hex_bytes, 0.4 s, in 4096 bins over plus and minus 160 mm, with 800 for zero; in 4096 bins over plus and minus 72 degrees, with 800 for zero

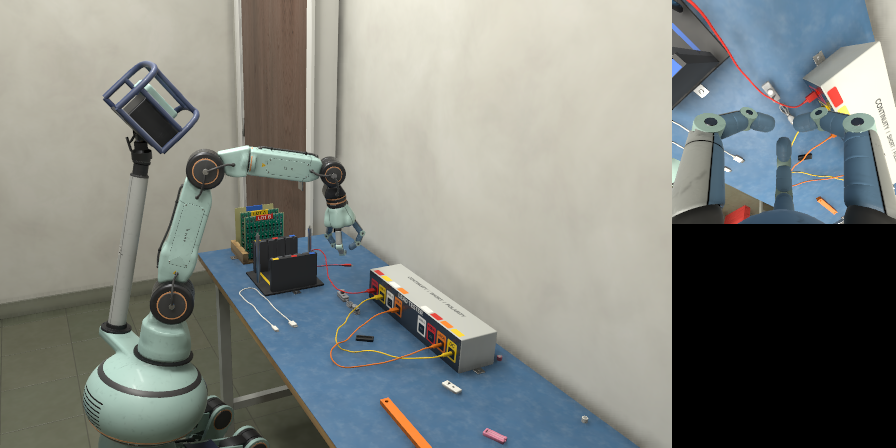R 44 711 1734, 19 98 4, 75 -11 -66, 23, tips 0 -20 132, 17 10 132, -17 10 133. Base. Camera 1669, 1 34 94, 100 -2 0

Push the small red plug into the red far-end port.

BBA3EF7F583E7459D0D56800800800800800800800800800800800800
